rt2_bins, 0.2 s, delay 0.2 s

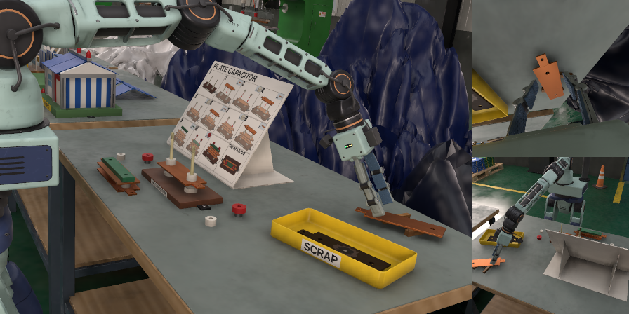R 801 -121 51, 33 -38 -86, 86 50 11, 63. Base. Camera -69 -895 457, 50 82 -29, 86 -50 9

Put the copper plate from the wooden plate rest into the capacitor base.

0 130 122 120 128 128 126 138 128 128 128
